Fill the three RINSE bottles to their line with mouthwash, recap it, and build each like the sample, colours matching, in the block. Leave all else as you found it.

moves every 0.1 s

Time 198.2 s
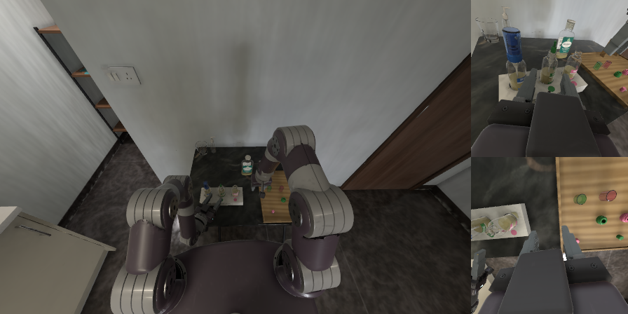C549 R536690358498599514600501506048e540569322 L476696349541519589591499458050e452620319 E494549

R553513495495514499500
R553514494495514499500
R553514494495515499500
R552514494495515499500
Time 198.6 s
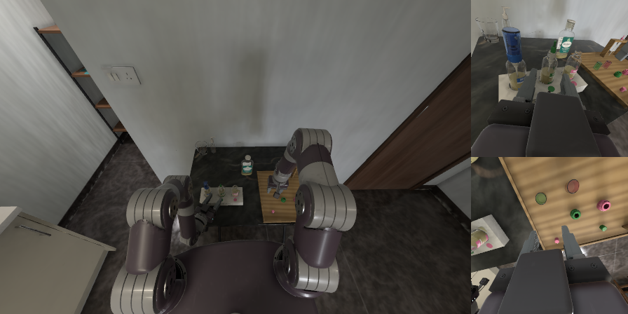C549 R558696356500600506599501485048e554575325 L476696349541519589591499458050e452620319 E494549

R548516494495513500500
R541520495496511500500
R525524497498507499500
R510525498500503499500
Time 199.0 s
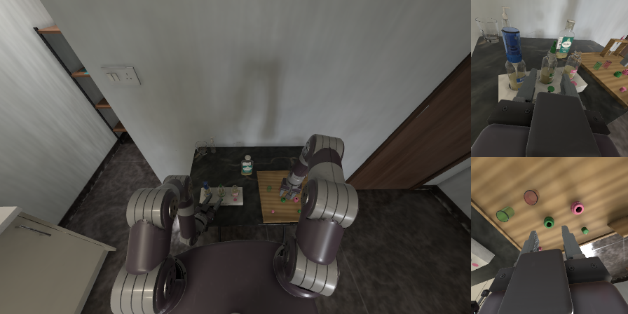C549 R574705354500600500595500470048e565584328 L476696349541519589591500458050e451620319 E494549

R502516499
R500505499
hold
hold
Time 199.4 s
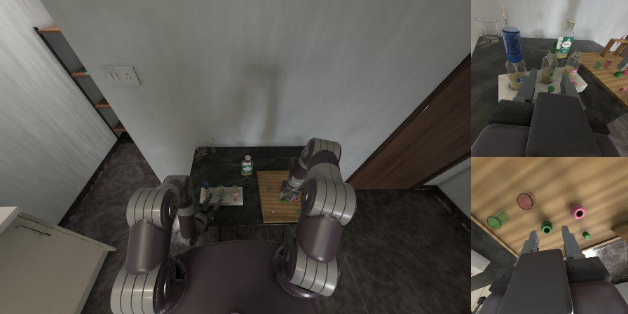C549 R575709354500600500595500469048e567587329 L476696349541519589591500458050e452620319 E494549

hold
hold
hold
R499499499
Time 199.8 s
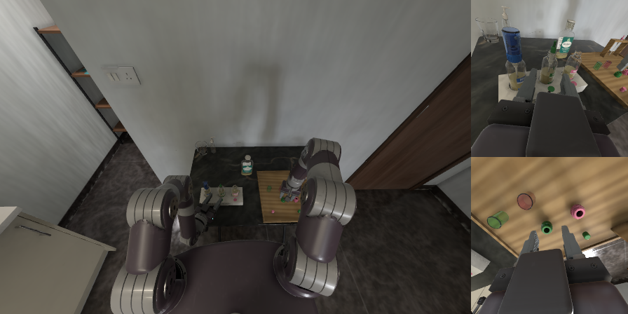C549 R575709354500600500595500469048e567587329 L476696349541519589591500458050e452620319 E494549

hold
hold
hold
R496509500500499500500 L505500509
